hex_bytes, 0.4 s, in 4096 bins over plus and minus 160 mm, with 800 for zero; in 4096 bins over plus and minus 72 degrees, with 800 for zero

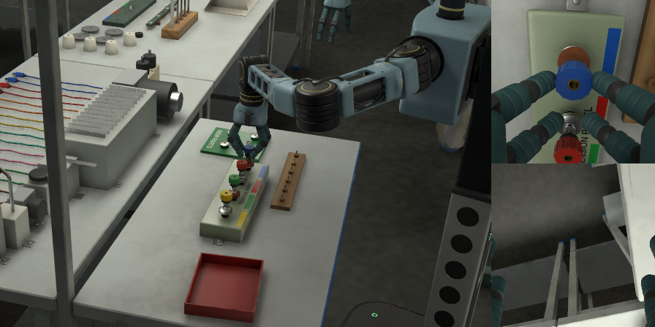R 303 696 2149, 0 100 0, -48 0 -88, 112, tips 19 -66 131, 19 66 131, -19 66 131, -19 -66 131. L 56 875 1703, 0 100 0, 99 0 -17, 24, tips 19 20 131, 19 -20 131, -19 -15 130, -19 15 130. Base. Camera 981, 3 47 88, 100 -6 0

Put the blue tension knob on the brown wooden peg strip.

80080080080080080000080080080080080080080080080080080080080E8638057FC7FC56CF098007B27E08008707D180086B7CC8007977D0800800800
